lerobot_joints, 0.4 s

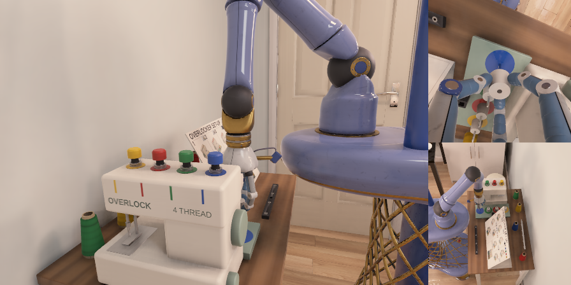R joints -18 40 24 132 -58 19 13, 313 206 116, 0 -1 -100, 18 98 -1, 27, tips 0 -20 146, 18 11 146, -20 11 146. Torso joints 593. Base. Camera 161 794 414, 33 -92 -23, -94 -33 -4
{"j1.pos": -17.8, "j2.pos": 40.2, "j3.pos": 23.8, "j4.pos": 132.3, "j5.pos": -57.7, "j6.pos": 18.6, "j7.pos": 13.2, "grip.pos": 19, "thumb_x.pos": 0.0, "thumb_y.pos": -20.4, "thumb_z.pos": 146.3, "index_x.pos": 18.5, "index_y.pos": 11.0, "index_z.pos": 146.2, "middle_x.pos": -19.5, "middle_y.pos": 11.3, "middle_z.pos": 146.2, "t1.pos": 593.4, "forward.pos": 0.0, "left.pos": 0.0, "turn_left.pos": 0.0}

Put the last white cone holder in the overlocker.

{"j1.pos": -20.0, "j2.pos": 41.6, "j3.pos": 21.4, "j4.pos": 131.9, "j5.pos": -59.5, "j6.pos": 16.9, "j7.pos": 15.3, "grip.pos": 8, "thumb_x.pos": 0.0, "thumb_y.pos": -9.9, "thumb_z.pos": 141.6, "index_x.pos": 5.3, "index_y.pos": 3.4, "index_z.pos": 139.9, "middle_x.pos": -5.7, "middle_y.pos": 3.4, "middle_z.pos": 139.4, "t1.pos": 593.4, "forward.pos": 0.0, "left.pos": 0.0, "turn_left.pos": 0.0}
